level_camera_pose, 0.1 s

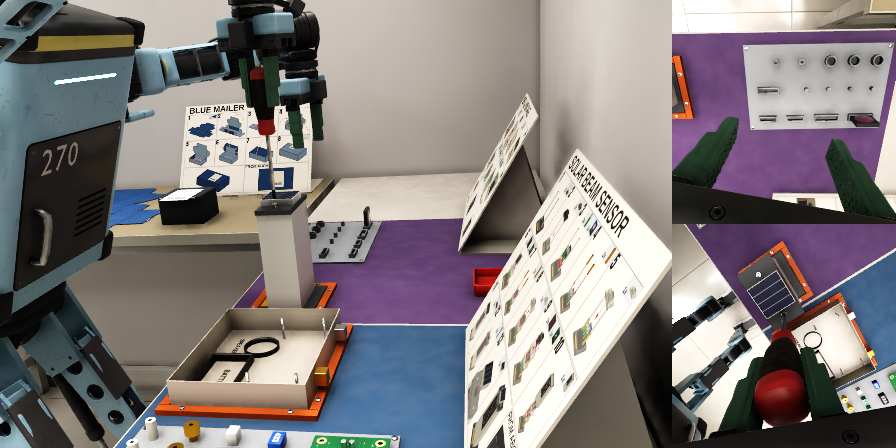R -119 76 990, -1 100 0, 86 1 -51, 29. L -72 185 1287, 1 100 0, 43 -1 90, 76. Base. Camera 428, -2 28 96, 100 9 0
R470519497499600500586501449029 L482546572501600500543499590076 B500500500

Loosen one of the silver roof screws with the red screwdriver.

R470519497499600500554501416000
